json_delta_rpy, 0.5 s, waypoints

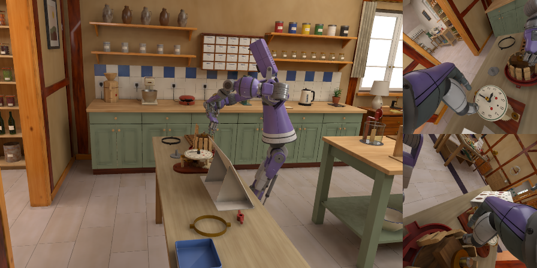R 407 122 181, 19 23 -95, -64 76 5, 9, tips 15 29 124, 15 64 125, 7 43 71, -10 40 64. L 374 400 373, 0 0 -100, -96 26 0, 21, tips 15 -22 124, 15 -72 125, 6 -43 74, -10 -40 66. Base. Camera 167 2263 779, 14 -95 -27, -99 -16 5

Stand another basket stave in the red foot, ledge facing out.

{"right": {"position": {"x": 41.2, "y": -113.8, "z": 28.7}, "rotation": {"roll": -7.0, "pitch": 9.0, "yaw": -32.7}, "thumb": {"thumb_x": 0.1, "thumb_y": -0.4, "thumb_z": 0.0}, "index": {"index_x": 0.0, "index_y": 0.8, "index_z": 0.0}, "middle": {"middle_x": -0.1, "middle_y": 1.0, "middle_z": 2.1}, "ring": {"ring_x": 0.0, "ring_y": 0.6, "ring_z": 1.3}}, "left": {"position": {"x": 0.0, "y": 0.1, "z": -0.1}, "thumb": {"thumb_x": 0.1, "thumb_y": 0.5, "thumb_z": 0.0}, "index": {"index_x": -0.1, "index_y": 0.2, "index_z": -0.1}, "middle": {"middle_x": -0.1, "middle_y": -0.2, "middle_z": 0.3}, "ring": {"ring_x": 0.0, "ring_y": -0.1, "ring_z": -0.6}}}
